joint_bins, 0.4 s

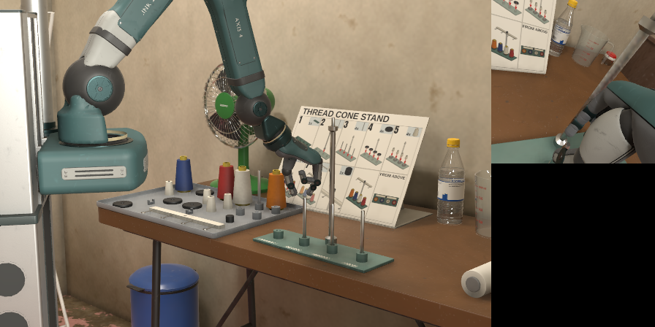R joints -13 29 135 -25 24, 501 131 875, 3 26 -97, 99 -10 1, 10, tips 15 29 124, 15 64 126, 7 44 72. Torso joints 643. Base. Camera 114 -1384 1233, 17 97 -19, 99 -17 0

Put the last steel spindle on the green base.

91 108 143 133 125 26 128 128 128 128 128 128 128 128 129 128 128 128 128
